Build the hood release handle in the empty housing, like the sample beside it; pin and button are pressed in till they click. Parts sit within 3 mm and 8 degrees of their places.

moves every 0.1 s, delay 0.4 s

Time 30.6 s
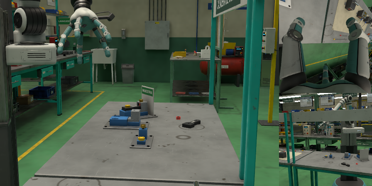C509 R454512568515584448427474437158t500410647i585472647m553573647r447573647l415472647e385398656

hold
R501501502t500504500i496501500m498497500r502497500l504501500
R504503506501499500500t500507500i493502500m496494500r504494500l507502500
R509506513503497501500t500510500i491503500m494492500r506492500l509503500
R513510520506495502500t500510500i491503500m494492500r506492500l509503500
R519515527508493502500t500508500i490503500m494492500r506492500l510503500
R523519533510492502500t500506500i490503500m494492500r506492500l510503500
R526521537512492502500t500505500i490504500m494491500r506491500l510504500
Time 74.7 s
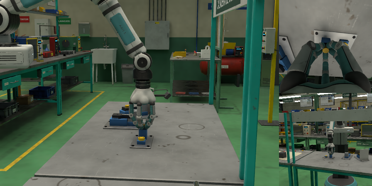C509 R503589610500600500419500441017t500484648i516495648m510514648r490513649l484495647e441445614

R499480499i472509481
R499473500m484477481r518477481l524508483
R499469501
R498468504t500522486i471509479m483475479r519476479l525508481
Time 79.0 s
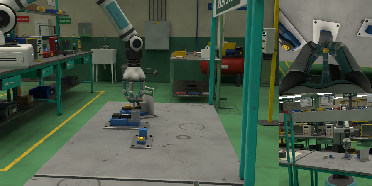C509 R493575663500600498422499438013t500485647i515495647m509512647r492512648l487495646e431435643

R498512498t501527482i465510472m480470472r522472473l531509475
Rt501528481i464511470m479469471r523471471l532510474
Rt501527481
Rt501527481
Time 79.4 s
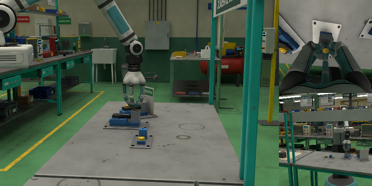C509 R493579663500600498422499438013t500485647i515495647m509512647r492512647l487495646e433437644

hold
Rt501521487i471508480m483475480r518477481l525507482
Rt500508497i489503495m494491495r507492495l509503495
R499501499t500499500i500500501m501500500r501500500l499500500
R499500499i500500499r500501500
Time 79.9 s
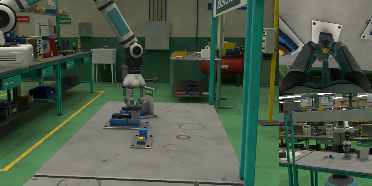C509 R493581663500600498422499438015t500485648i515495648m510513648r491512648l486495646e434438644

R499499499t500499499i500500499m500500499r500500499
R499494498i500500499m500500499r500500499l500500499
R499489498501500500500t500498499i502499499m501502499r499502499l498499499
R499487498502500500500t500496499i503499499m502503499r497504499l496498499
R499488498i503499499l495498500
Rt500498500i501499500m501501500r498502500l497499501
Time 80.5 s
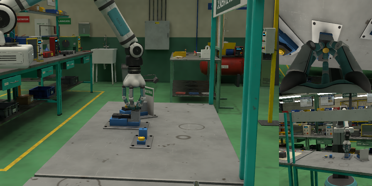C509 R493580663500600498422499438018t500482647i517495648m511514647r490514648l484495646e433438644

R500498499l500500501
Rt500501500l501501501
hold
Rt500501500i498501500m499499500r501498500
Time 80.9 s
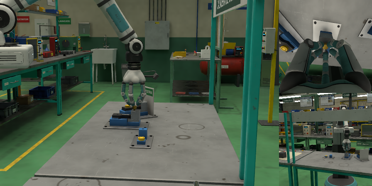C509 R493577663500600500422500438025t500479646i520494647m512516647r488517647l480493646e432435642

Rt500504500i495502500m497496500r503495500l504501500
R499500499t500504500i495502500l505502500
Rt500505500m497496500r503496500
R499501499t500503498i494502497m496495497r504495497l506502497
R499502499t500511494i484505490m490487490r510486490l516505490
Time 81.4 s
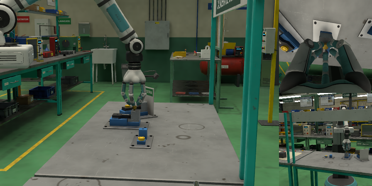C509 R494577663500600499422499438024t500480646i519494647m512516647r488516647l481494647e432435642

R499504499t500501500i497501499m498498499r502498499l503501499
R499506499t500506498i491503495m494492495r506492495l509503495
R499507499t500501500i498501499m499498499r501498499l502501499
R499510498t500498501i504499502m502503502r498504502l496499502
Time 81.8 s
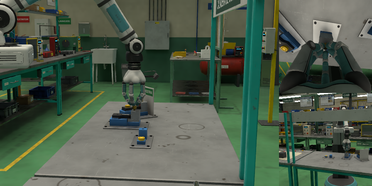C509 R493577663500600499422499438010t500486645i512496645m508510645r493510646l488496645e432436643

R499511498
R498510498t500499501r498503502
R498509498i504499502r498503502
Ri504499503r497503503l496499503
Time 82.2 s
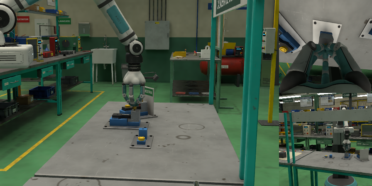C509 R493579663500600499422500438006t500488645i510496644m506508644r494508644l490496644e433437643

R498509498i505499503r497504503l495499503
hold
Ri506499504r496505504l494499504
R498508498500500500500t500498500i509498504m501502500r495507504l491498504
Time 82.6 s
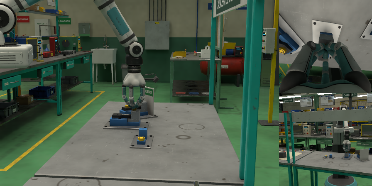C509 R493580663500600500422500438011t500486646i511496645m508511646r493509645l489496644e434438643

R498504498t500494500i514496504m503505500r492511504l487496504
R499499498t500491500i519494504m505507500r488515504l481494504
R499494499t500491500i515495501m505507500r486518504l487496501
R499487497500500498500i504499499r495507500l496499499
R497484488501500496500i498500499r501499499l502500499
R495484477501499493500i497501499
R494487465501499489500r503497499
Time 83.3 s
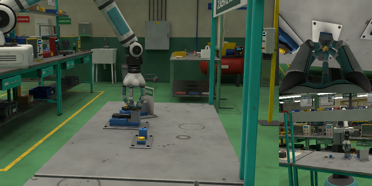C509 R494580663500600500422500438028t500479646i524492648m512516646r486519648l476492648e433437643

R493491455501499486500
R492494451501498483500
R492497450501497481500
R492499458502497483500
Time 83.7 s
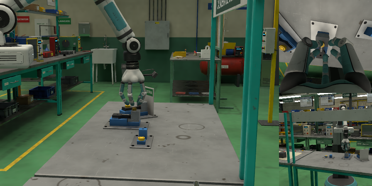C509 R492574654511599501423509437035t500475646i524492647m514520646r484521647l476492647e428428637

R494499465501499486500
R496498467500499487500
R495500465500500486500
R494503458501501482500
